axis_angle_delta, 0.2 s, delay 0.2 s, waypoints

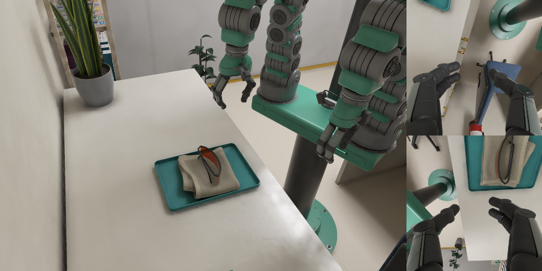R 533 -63 202, 0 0 -100, 92 -39 0, 53, tips 0 -36 146, 12 34 147, -12 35 146. L 500 250 191, 0 0 -100, -99 10 0, 50, tips 0 34 146, 12 -33 146, -12 -33 147. Camera 1120 437 692, -53 -57 -63, -73 68 0

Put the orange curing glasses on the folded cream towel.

done
